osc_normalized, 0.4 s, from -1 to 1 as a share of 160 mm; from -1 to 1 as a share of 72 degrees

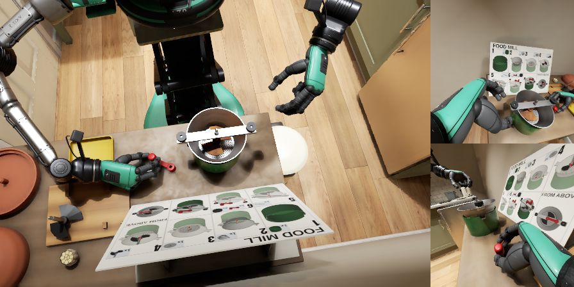R 452 -167 27, -41 67 -62, 74 64 21, 23, tips 15 28 124, 24 67 125, 7 66 125, -10 43 56, -22 41 51. L 435 176 204, 2 -72 -70, -100 -2 0, 44, tips 15 -17 124, 23 -76 125, 6 -76 125, -10 -40 67, -22 -39 59. Base. Camera 736 -51 800, -35 9 -93, 24 97 0

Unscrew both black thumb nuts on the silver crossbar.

[0.045, -0.071, 0.275, -0.021, -0.003, -0.015, 0.09, -0.002, -0.038, 0.004, 0.000, 0.035, -0.002, 0.000, 0.040, 0.002, 0.001, -0.002, 0.034, 0.001, -0.010, 0.027, 0.024, -0.039, -0.031, 0.114, -0.088, -0.207, 0.09, 0.000, 0.000, 0.000, 0.000, 0.000, 0.000, 0.000, 0.000, 0.000, 0.000, 0.000, 0.000, 0.000, 0.000, 0.000, 0.000, 0.000, 0.000]
